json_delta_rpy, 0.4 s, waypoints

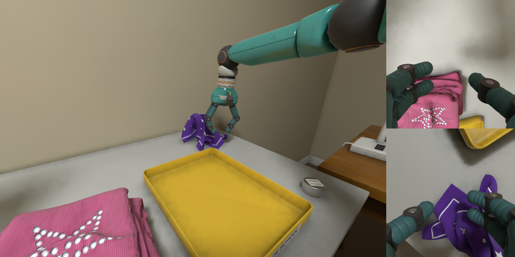R 579 -443 79, 3 5 -100, 49 87 5, 38, tips 0 -28 146, 12 27 147, -12 27 146. L 418 178 224, 18 -1 -98, 97 -17 18, 40, tips 0 30 145, 12 -28 147, -12 -27 147. Base. Head -34 20. Camera 185 -53 279, 77 -53 -34, -57 -82 0

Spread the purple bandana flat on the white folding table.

{"right": {"position": {"x": 8.2, "y": -3.7, "z": -33.6}, "rotation": {"roll": -1.4, "pitch": 0.7, "yaw": 27.5}, "thumb": {"thumb_x": 0.0, "thumb_y": 0.2, "thumb_z": 0.4}, "index": {"index_x": 0.0, "index_y": 0.0, "index_z": 0.2}, "middle": {"middle_x": 0.0, "middle_y": 0.4, "middle_z": 0.1}}, "left": {"position": {"x": -0.1, "y": -0.1, "z": 0.1}, "thumb": {"thumb_x": 0.0, "thumb_y": 1.0, "thumb_z": 0.0}, "index": {"index_x": 0.0, "index_y": -0.1, "index_z": -0.1}, "middle": {"middle_x": 0.0, "middle_y": -0.3, "middle_z": 0.1}}}
